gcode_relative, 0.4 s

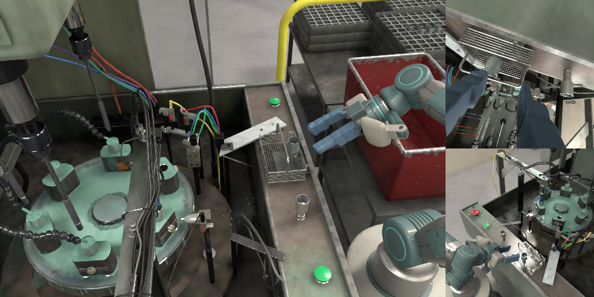R 258 -159 103, 80 2 -60, -3 100 -1, 51. Camera 515 519 751, -2 -73 -68, -100 7 -5

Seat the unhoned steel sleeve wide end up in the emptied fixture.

G91 G1 X16.9 Y88.6 Z-3.5 A0.0 B1.3 C5.4 S50.6
